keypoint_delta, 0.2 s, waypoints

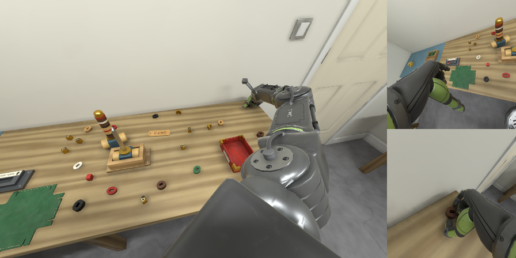R 341 551 762, -27 92 28, 73 0 68, 27, tips 16 18 106, 16 76 108, 6 43 74, -10 40 66, -21 39 60. L -418 233 62, 0 100 0, 74 0 -67, 72, tips 15 12 123, 15 -106 124, 6 -44 74, -10 -40 66, -21 -39 59. Base. Head -48 45. Camera 554, 0 71 70, 100 0 0

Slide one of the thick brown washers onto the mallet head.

R500500500504500505495500496t501504500i501495500m500500500r500500500l500500500 L500500500497500503503500497t500500500i500500500m500500500r500500500l500500500 B500500500
